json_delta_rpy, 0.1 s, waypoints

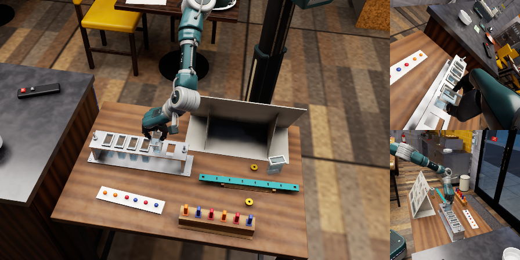R 267 -744 171, -5 5 -100, -56 -83 -2, 16, tips 15 25 124, 15 67 126, 6 45 63, -10 42 56, -22 42 51. Base. Camera 1010 -983 1099, -58 31 -75, 43 90 4

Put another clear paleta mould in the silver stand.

{"arm": {"position": {"x": 0.6, "y": 1.8, "z": -5.4}, "rotation": {"roll": -1.9, "pitch": -0.6, "yaw": 0.0}, "grip": 0.01, "thumb": {"thumb_x": 1.5, "thumb_y": 11.4, "thumb_z": -2.2}, "index": {"index_x": 1.6, "index_y": -12.1, "index_z": -2.8}, "middle": {"middle_x": 0.0, "middle_y": -0.4, "middle_z": 0.0}, "ring": {"ring_x": -0.1, "ring_y": 0.2, "ring_z": -0.1}, "little": {"little_x": 0.7, "little_y": -1.0, "little_z": 0.6}}, "base": {"forward": -0.1, "left": -0.2, "turn_left": 0.0}}
